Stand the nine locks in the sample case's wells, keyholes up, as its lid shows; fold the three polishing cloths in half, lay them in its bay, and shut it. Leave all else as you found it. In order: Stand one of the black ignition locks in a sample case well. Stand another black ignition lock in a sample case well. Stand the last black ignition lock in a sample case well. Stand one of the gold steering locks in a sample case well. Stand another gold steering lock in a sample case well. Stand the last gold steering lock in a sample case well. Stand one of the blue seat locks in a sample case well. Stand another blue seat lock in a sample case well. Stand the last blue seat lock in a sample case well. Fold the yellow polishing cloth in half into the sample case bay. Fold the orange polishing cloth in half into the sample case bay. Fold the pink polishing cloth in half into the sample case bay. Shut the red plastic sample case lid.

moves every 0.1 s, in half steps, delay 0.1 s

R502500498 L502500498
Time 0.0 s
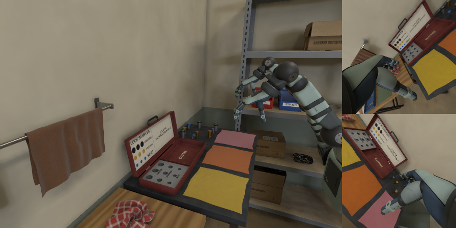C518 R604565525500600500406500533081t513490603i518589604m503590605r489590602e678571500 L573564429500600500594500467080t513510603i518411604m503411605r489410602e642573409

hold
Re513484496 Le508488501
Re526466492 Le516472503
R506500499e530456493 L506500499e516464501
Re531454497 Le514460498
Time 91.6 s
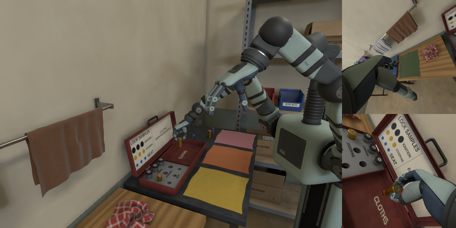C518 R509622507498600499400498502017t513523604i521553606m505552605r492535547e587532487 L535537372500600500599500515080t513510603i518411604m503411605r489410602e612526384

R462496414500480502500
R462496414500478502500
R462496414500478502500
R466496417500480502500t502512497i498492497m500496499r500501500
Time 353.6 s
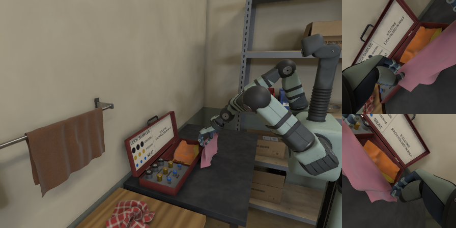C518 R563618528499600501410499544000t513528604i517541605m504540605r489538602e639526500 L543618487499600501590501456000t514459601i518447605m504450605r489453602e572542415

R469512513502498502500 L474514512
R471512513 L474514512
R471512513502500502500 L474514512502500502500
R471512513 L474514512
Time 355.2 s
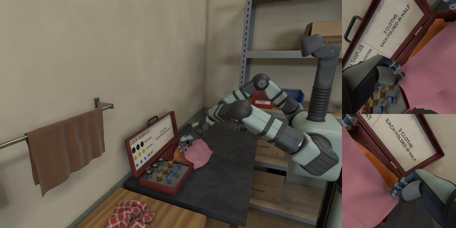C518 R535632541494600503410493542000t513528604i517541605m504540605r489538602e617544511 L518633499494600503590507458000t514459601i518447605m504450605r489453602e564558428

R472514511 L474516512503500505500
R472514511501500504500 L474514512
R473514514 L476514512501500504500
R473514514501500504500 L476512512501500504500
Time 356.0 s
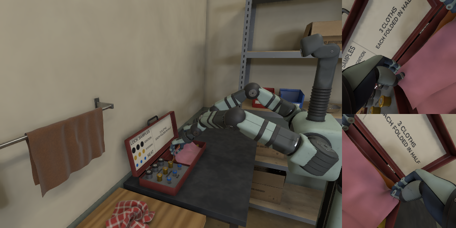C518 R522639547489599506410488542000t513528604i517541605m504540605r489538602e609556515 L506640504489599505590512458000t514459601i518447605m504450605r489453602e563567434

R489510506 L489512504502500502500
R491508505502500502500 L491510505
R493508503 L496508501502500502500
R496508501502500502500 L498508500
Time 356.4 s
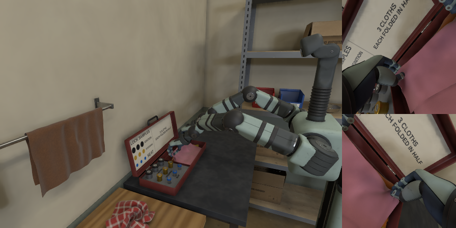C518 R519641549487599506410486542000t513528604i517541605m504540605r489538602e607561517 L502643506487599506590515458000t514459601i518447605m504450605r489453602e562570436

R498504502 L498504500500500502500
R500502500 L500502500
R502500500
hold
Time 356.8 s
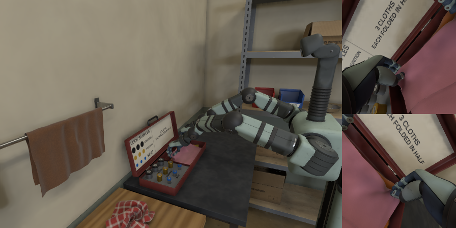C518 R518643549486599507410485542000t513528604i517541605m504540605r489538602e606562517 L502644506486599506589516458000t514459601i518447605m504450605r489453602e562571437

hold
Rt502520492i499488494m500495497r500502501 Lt500492497i499510497m500505498r500499500
Rt501511496i500498498m500503499r499508501 Lt499503500i499505498m500500499r500495500
Rt500500499i501512501m500511500r500513501 Lt499515503i500498500m500494500r500490500
Rt500495500i500514501m500511500r499516501 Lt499519503i500496500m500492500r500490500
Rt500493501i500514500m500513500r501510500 Lt499519503i500494501
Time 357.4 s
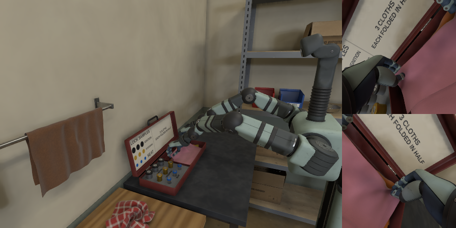C518 R518643549486599507410484542001t513530604i518543605m503544605r489544603e606562517 L502644506486599507589516458001t514463601i517448604m504449604r489449602e562571437

Ri500507500m500507500r501506499 Lt499510502
Ri500502500
hold
Ri500499500m500499500 Lt500499500
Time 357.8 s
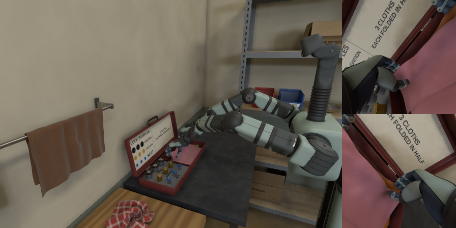C518 R518643549486599507410484542019t513524605i518556605m503555605r490555602e606562517 L502644506486599507589516458025t512480605i517442605m504442605r489442603e562571437

hold
hold
Rt500501500
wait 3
R502494498 L502494500
R502490498 L502490500
R502486498 L502486498
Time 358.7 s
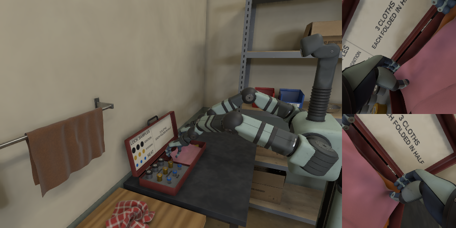C518 R518642549486599507410484542018t513524605i518555605m503554605r490555602e606562517 L502644506486599507589516458024t512479605i517442605m504442605r489442603e562571437

R504480499498500500500 L500482498
R505476497498500498500 L500478498500500498500
R509474493499500496500 L504474499
R516474489499498496500 L507470495498500498500
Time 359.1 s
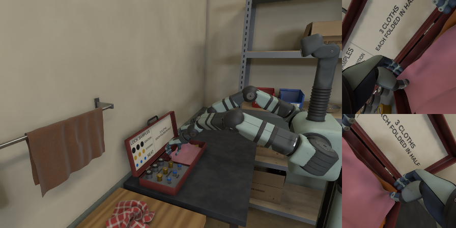C518 R518638549487599506410486542018t513524605i518555605m503554605r490555602e607560517 L501640506487599507590515458024t512479605i517442605m504442605r489442603e563569436

R523480486497496493500 L514472490497498495500
R527486482497496491500 L521480485495496491500
R528492480497496493500 L523488486496494489500
R525496482497496493500 L523492486496494489500
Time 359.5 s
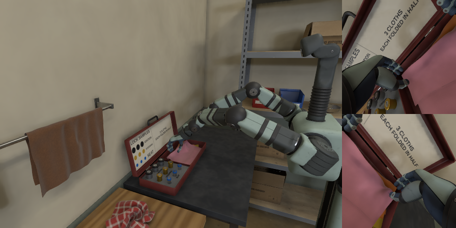C518 R523634545492600504409491540018t513524605i518555605m503554605r490555602e610554515 L505635504491600504591509460024t512479605i517442605m504442605r489442603e564565435

R520498487497498493500 L520496487497496491500
R518498489497498495500 L516496491497498493500
R514498490 L512498492497498495500
R509496493498498498500 L509498495
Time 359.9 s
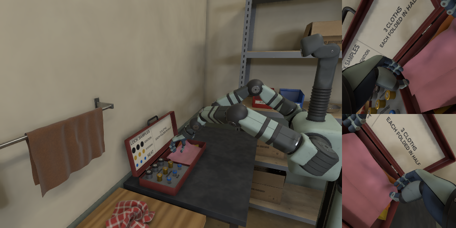C518 R527634543496600502408496538018t513524605i518555605m503554605r490555602e612551514 L508634502497600501592503462024t512479605i517442605m504442605r489442603e565563435

hold
R504498499 L502498498
hold
hold
R502500498t500502500i500498500m500499500r500499500 L502500498500500498500t500498500i500501500m500501500r500503500
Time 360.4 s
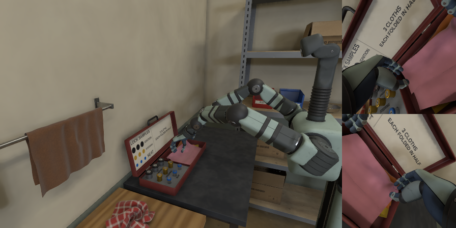C518 R528634542497600501407497537018t513524605i518555605m503554605r490555602e613550514 L509634501498600501593502462024t512479605i517442605m504442605r489442603e565562435

R502502500t500505500i500495500m500496500r500496500 L502502498t500495500i500504500m500504500r500506500
R502508500500500498500i500495500 L502506498t500495500
R502510500499500496500t500505500i500494500m500496500r500496500 L502510498498500498500t500495500i500505500m500504500r500506500
R502514498499500496500t500504500m500496500r500496500 L502514498t500495500i500505500m500504500r500506500
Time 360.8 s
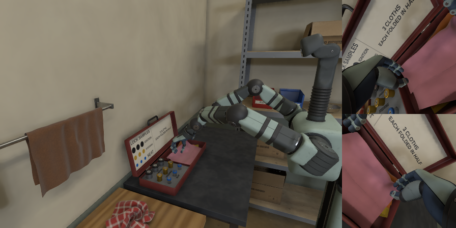C518 R528635542498600501407498537010t513528605i518550606m503551605r490552602e612551515 L509635501499600501593501462016t513475605i517446605m504445605r489447603e565563435

R502516500499500496500t500505499i500497499m500499500r500496500 L504518501499500496500t500495500i500505500m500504500
R502520500499500496500t500501500i500499500r500499500 L504520501497500495500t500496500i500505500m500504500
R502522500497500495500t500502499i500498499m500500501r500498500 L502520500497500495500t500497500m500505500
R504522501497500493500t500508497i500495498m500498499r500499500 L504520501499500496500t500494498i500503499m500501500
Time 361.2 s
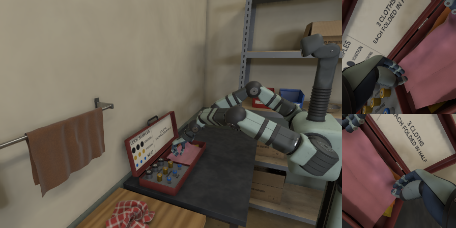C518 R528640542502600500407502537003t513532604i518547605m503549605r490549602e610554515 L509640501502600499593497463006t513470605i517451605m504450605r489452603e564565436

R504520501499500494500t500499500i500500501m500499500r500499500 L504520499499500496500t500499500i500501500m500501500
R502516500499500496500t500501500i500500501 L502518498499500496500m500501500
R502516500499500496500t501505498i499497499m500498499 L502516498499500496500
R504514501499500496500t500498501i500501500m500499500 L502512498499500496500
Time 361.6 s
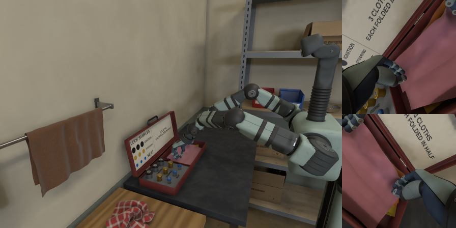C518 R528644543506600498407506537001t513534604i518546606m503548605r490548602e609557516 L510644502506600498593494463003t513468604i517453605m504452605r489453603e564569438

R502512498498500498500i500502500 L502512498
R502510498498500498500 L502510498498500498500
R502508498498500498500 L502508498
R502506500 L502506500
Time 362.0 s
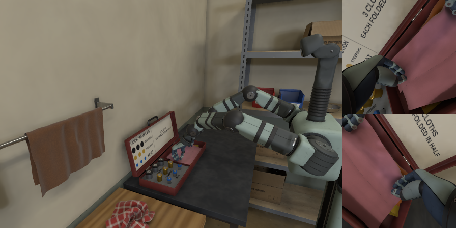C518 R529647543509600497408509537002t513532604i518547605m503547605r490548602e608559517 L510647502509600496592491463003t513468605i517453605m504453605r489453603e564571439

R502504500500500498500 L502504500500500498500
R502502500 L504504499
R502502498
hold
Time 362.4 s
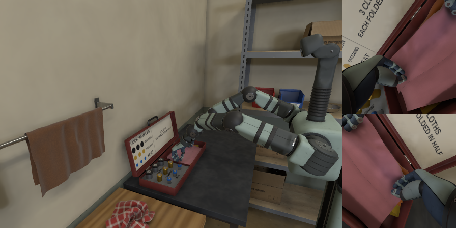C518 R529648543510599497408510537002t513532604i518547605m503547605r490548602e607561518 L510648502510599496592490463003t513468605i517453605m504453605r489453603e564572440

hold
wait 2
R504498499498500500500
R505498497 L505498497498500500500
R507498497 L507498497
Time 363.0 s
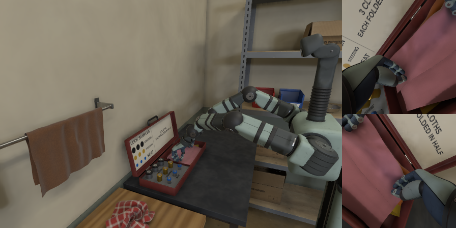C518 R529649543510599496408511537002t513532604i518547605m503547605r490548602e607561518 L510648502510599496592490463003t513468605i517453605m504453605r489453603e564572440

R509498495 L509500497
R511498496500500498500 L513500496500500498500
R513500494 L513498494
R513500494 L513498494
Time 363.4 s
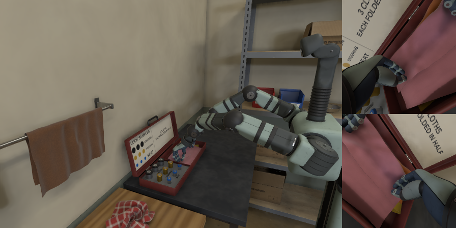C518 R531649542511599496408512537002t513532604i518547605m503547605r490548602e608560517 L512648501511599496592488463003t513468605i517453605m504453605r489453603e564571439

R511500494500500498500 L513500496500500498500
R511500496 L513500496e496506499
R511498496 L511500496e496506499
R509498497498500500500 L509500497e498506502
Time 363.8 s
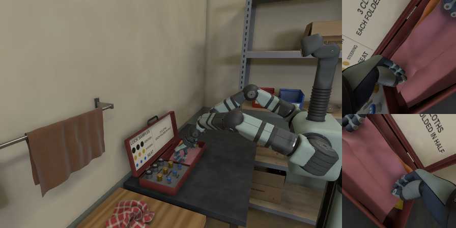C518 R533649541512599496408512537002t513532604i518547605m503547605r490548602e608558517 L514648501512599496592488463003t513468605i517453605m504453605r489453603e563570438

R505500497 L507498497498500500500e501506506
R502500498
hold
Li501501500m499500501
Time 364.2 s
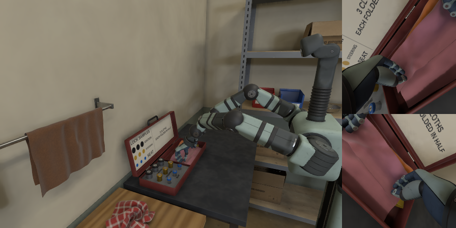C518 R533649541512599495408513537002t513532604i518547605m503547605r490548602e609558517 L515648500512599495592487463003t513468605i518453605m503453606r489453603e563570438

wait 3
R504500499 L504500499
R507500497500500498500 L507500497500500498500i499499500
R509498495i500499500 L509498495m501500499
R509498495 L509500495500500498500
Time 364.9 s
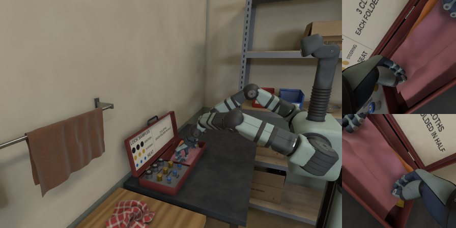C518 R534649540513599495408514537002t513532604i518547605m503547605r490548602e609557517 L515648500513599495592486463003t513468605i518453605m503453606r489453603e563570438

R509500495498500498500 L511500496498500498500
R511500496 L513500496498500498500
R511500496 L513498496
R511498494500500498500 L511498496500500498500i501501500
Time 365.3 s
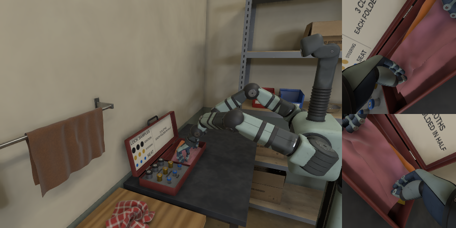C518 R536649540514599494408515537002t513532604i518546605m503547605r490548602e609556517 L518648500514599494592485463003t513468605i517452605m504453605r489453603e563569437

R509498493 L511500496498500498500
R509500495498500498500 L509500495498500498500
R507500497498500498500i500501500 L509498497
R507498497 L507498497
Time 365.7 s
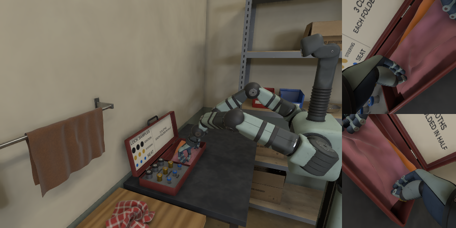C518 R538649539516599494409517537002t513532604i518547605m503547605r490548602e610555516 L519648499515599494591483463003t513468605i518453605m504453605r489453603e563569436

hold
Li499500500
Lm499500501
hold
hold
